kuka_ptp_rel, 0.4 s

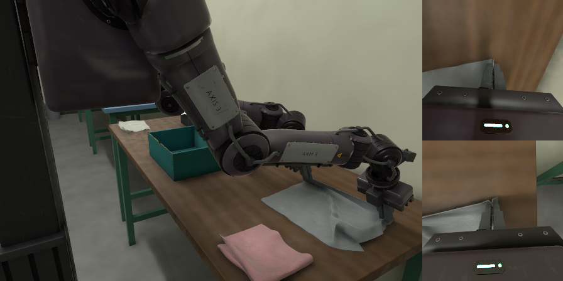R joints 29 -9 14 57 20 -58 150, 668 -240 19, 40 0 -92, 0 -100 0, 3. L joints 38 -3 -39 48 -12 -60 -40, 652 11 24, 41 0 -91, 91 1 41, 2. Torso joints 824. Base. Camera -32 -578 446, 46 83 -33, 88 -48 0

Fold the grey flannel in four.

R: PTP_REL {A1 0.12, A2 -0.01, A3 0.12, A4 -0.48, A5 -0.11, A6 0.36, A7 0.06}
R: GRIP(5.8)
L: PTP_REL {A1 0.06, A2 -0.04, A3 0.02, A4 -0.13, A5 -0.01, A6 0.05, A7 -0.02}
L: GRIP(0.0)
